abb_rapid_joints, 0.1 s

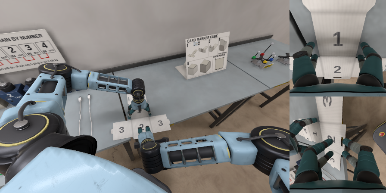R joints 76 -2 -115 115 -152 74 94, 293 144 48, 45 39 -80, -60 -53 -60, 23, tips 19 -19 131, 19 20 131, -19 20 131, -19 -20 131. L joints 73 61 -98 113 -107 73 6, 408 245 20, 0 0 -100, 65 -76 -1, 110, tips 19 63 131, 19 -63 131, -19 -63 131, -19 63 131. Torso joints 704. Base. Head 30 50. Camera 120 40 600, 56 32 -77, 50 -87 0
T_ROB_R: MoveAbsJ [75.9,-2.2,-115.0,115.5,-152.5,74.0,93.6], vmax, fine, tool0;
T_ROB_R: g_MoveTo 22.7;
T_ROB_R: Set_thumb [18.6,-19.3,131.3];
T_ROB_R: Set_index [18.6,19.6,131.3];
T_ROB_R: Set_middle [-18.6,19.6,131.3];
T_ROB_R: Set_ring [-18.6,-19.6,131.3];
T_ROB_L: MoveAbsJ [73.2,60.9,-98.5,112.7,-107.2,72.5,5.9], vmax, fine, tool0;
T_ROB_L: g_MoveTo 110.1;
T_ROB_L: Set_thumb [18.6,62.9,131.3];
T_ROB_L: Set_index [18.6,-63.4,131.3];
T_ROB_L: Set_middle [-18.6,-63.4,131.3];
T_ROB_L: Set_ring [-18.6,63.5,131.3];
Set_torso [704.2];
Set_base [0.0,0.0,0.0];
Set_head [30.0,50.0];

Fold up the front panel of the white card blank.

T_ROB_R: MoveAbsJ [74.3,-2.7,-116.7,113.6,-154.4,72.9,94.2], vmax, fine, tool0;
T_ROB_R: g_MoveTo 22.6;
T_ROB_R: Set_thumb [18.6,-19.4,131.3];
T_ROB_L: MoveAbsJ [74.3,61.3,-97.4,109.9,-104.9,73.3,2.1], vmax, fine, tool0;
T_ROB_L: g_MoveTo 89.1;
T_ROB_L: Set_thumb [18.6,51.1,131.3];
T_ROB_L: Set_index [18.6,-51.7,131.3];
T_ROB_L: Set_middle [-18.6,-51.7,131.3];
T_ROB_L: Set_ring [-18.6,51.7,131.3];
Set_base [0.0,-0.1,0.0];
Set_head [29.9,50.0];
